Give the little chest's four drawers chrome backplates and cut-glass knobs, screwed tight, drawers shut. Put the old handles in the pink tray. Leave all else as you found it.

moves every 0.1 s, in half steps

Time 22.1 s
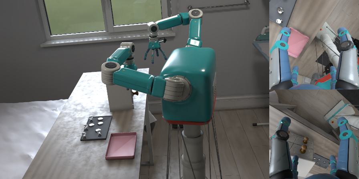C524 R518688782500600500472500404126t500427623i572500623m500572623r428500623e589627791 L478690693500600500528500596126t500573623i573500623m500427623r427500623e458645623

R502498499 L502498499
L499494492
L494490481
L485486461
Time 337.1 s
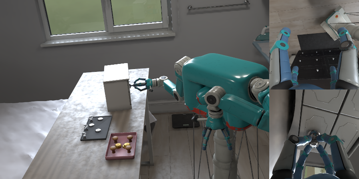C524 R479747816400500494497421561021t500483623i517500623m500518622r482500622e561744752 L569706549501600499441501581126t500573623i573500623m500427623r427500623e634675514

R502502499382500492500t500508496i489500494m500490495r509500495e479498500
R502502499380500493500t500509496i487500494m500489495r511500495
R502502499380500493500i486500493m500488494
R503502501382498492500
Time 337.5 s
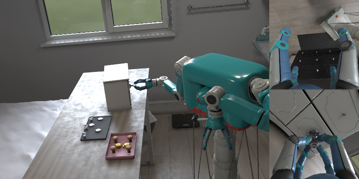C524 R479747816400499495495497600021t500484623i517500622m500518622r483500622e562744752 L569706549501600499441501581126t500573623i573500623m500427623r427500623e634675514

R503502501382498492500
R502502499380500493500
R502502499380500493500
R502502499382498492500
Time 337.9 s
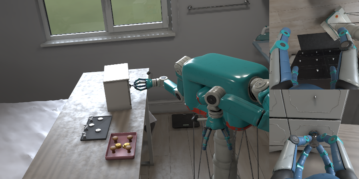C524 R479747816400499494496576565021t500483623i517500622m500517622r483500622e564743753 L569706549501600499441501581126t500573623i573500623m500427623r427500623e634675514

R502504499382498492500
R502504499380500493500
R502502499379500491500
R502502499382498492500
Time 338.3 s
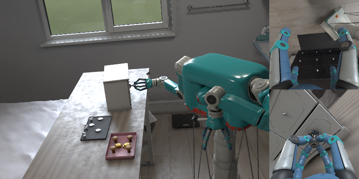C524 R478747816400500495501598482021t500483623i517500622m500517622r483500622e567742755 L569706549501600499441501581126t500573623i573500623m500427623r427500623e634675514

R502504499382498492500i488500495m500490496r510500496
R502504499416500494500t500504498i495500498m500495498r505500498
R502502499468500498500t500499500i501500500m500501500r499500500
R504502499530500503500t500498500i502500500m500502500r499500500
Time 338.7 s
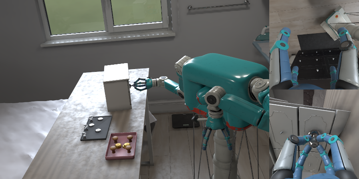C524 R478747816400499495503579439022t500482623i517500623m500518622r482500622e569741756 L569706549501600499441501581126t500573623i573500623m500427623r427500623e634675514

R506502500584500506500t500497500i503500500m500503500r497500500
R506502500610500508500t500496500i504500500m500504500r497500500
R506500500618502508500t500494500i505500500m500504500r495500500
R504500499618502508500i505500501m500504501
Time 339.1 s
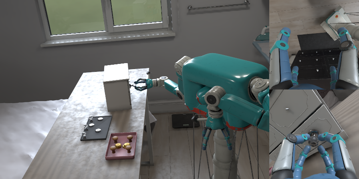C524 R479747816400500495499598519032t500477623i522500622m500522622r478500622e567742754 L568706549501600499441501581126t500573623i573500623m500427623r427500623e634675514

R502500499618502508500m500503501
R502500499618500508500
R504500499618500508500m500502500
R504500499618500508500i501500500r499500501
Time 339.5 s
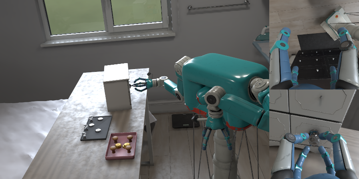C524 R479747816400500494495548588036t500475623i524500623m500524623r476500623e565743753 L569706549501600499441501581126t500573623i573500623m500427623r427500623e634675514

R504500501619500510500m500501500
R503500501619500510500
R502500499618502508500
R504500499618502508500
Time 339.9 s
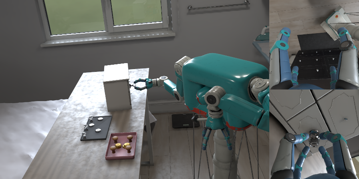C524 R479747816400500494495462592037t500475623i525500623m500525623r475500623e563744753 L568706549501600499441501581126t500573623i573500623m500427623r427500623e634675514

R504500499618502508500t500502500i498500500m500499500r502500500
R503500501618500508500t500502499i496500498m500497499r505500498
R502502499616500508500t500501500i499500500m500499500r502500500
R504502499582500507500t500505500i495500500m500496500r505500500
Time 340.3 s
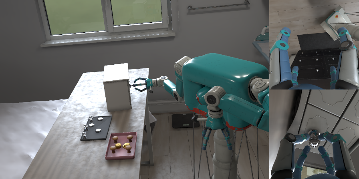C524 R479747816400499494499405532034t500476623i523500623m500524623r478500623e561744752 L569706549501600499441501581126t500573623i573500623m500427623r427500623e634675514

R502500499535502503500t500504501i497500501
Rt500504500i496500500m500496500r505500500
Rt500505500i495500500m500496500r505500500
Rm500496500r503500500
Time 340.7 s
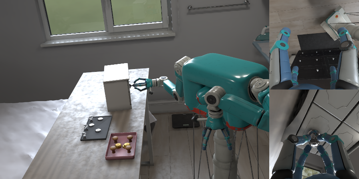C524 R479747816400499495499403525025t500481623i519500623m500520623r482500624e561744752 L568706549501600499441501581126t500573623i573500623m500427623r427500623e634675514

Rt500502499i498500499m500499499r503500499
R504500499497500499500t500504497i493500496m500494497r508500496
R502500499463498497500t500508496i488500494m500490495r513500494
R502502499417498496500t500508496i488500494m500489495r513500493
